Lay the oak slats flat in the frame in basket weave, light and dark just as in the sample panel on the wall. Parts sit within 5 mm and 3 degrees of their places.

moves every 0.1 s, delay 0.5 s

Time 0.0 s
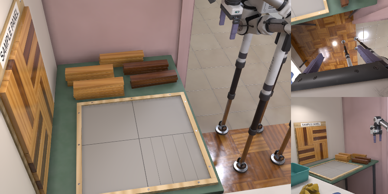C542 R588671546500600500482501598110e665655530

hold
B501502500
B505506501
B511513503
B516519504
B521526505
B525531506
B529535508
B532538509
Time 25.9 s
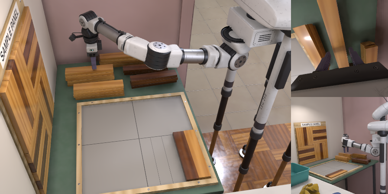C542 R440720555500600499486501599057e511671502

R501516499
R500509500
hold
R500502500
R500501500501500500478
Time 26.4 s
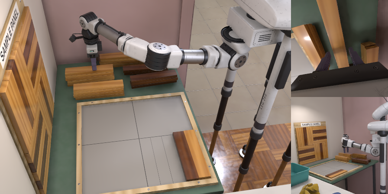C542 R440723555500600500486500599057e511671501

hold
R500499500500500500500
hold
R500500500
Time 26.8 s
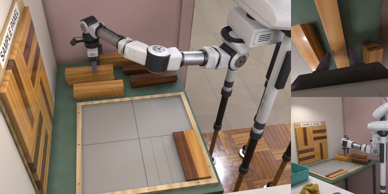C542 R440726554500600500486500599057e511674500

hold
hold
hold
R502493497500499500500
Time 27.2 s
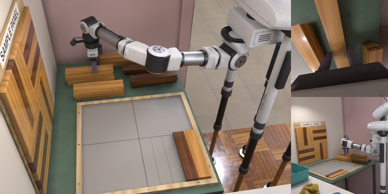C542 R440726554500600500486500599045e511674500

R506486492500497500500
R515485479500492499500e513488478
R524489467500487499500e520488465
R530496459500484498500e526492457
R532501457500483498500e529496456
R533503456500482498500e531497458
R533503456500482498500e534497460
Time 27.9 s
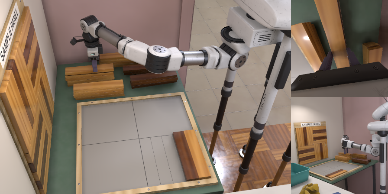C542 R441724553500600500484500599044e512673499

R533503455500482498500e536496463
R533503456500482498500
R533504456499482498500
R532504456499482498500e539498472
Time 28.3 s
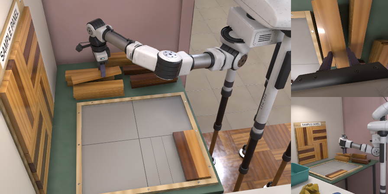C542 R452722538502600500464500593044e522669482

R532504456499482498500e540497475
R533503456499483497500e541497477
R533503456499483497500e543497479
R533504456499483498500e543498482
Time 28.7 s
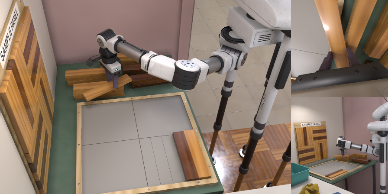C542 R466723519504600501441501581044e537668466

R532504456499482498500e542498485
R532503455499482498500e543498487
R533503455498482498500e542498490
R533503456498483498500e542499492
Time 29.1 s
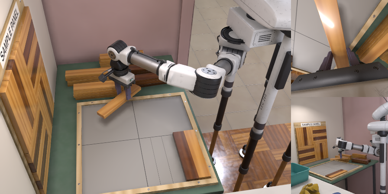C542 R480725501506600501422504563044e553667455

R533503457498483498500e539498495
R532503456498483498500e538498497
R532504456498482498500e536498499
R532504456498482498500e534498500
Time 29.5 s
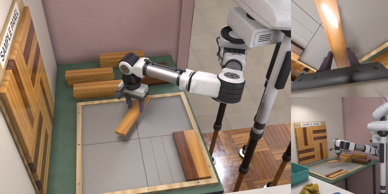C542 R493726482509600502409507541044e571667448

R532505457498483498500e531499501
R530506461498485498500e527502501
R522509471498489498500e518503501
R513510482499493499500e509504500
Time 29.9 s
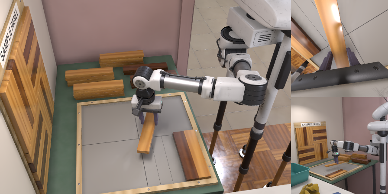C542 R507728464511599502402510517044e588666445

R506506492e503502500
hold
R500500500
hold
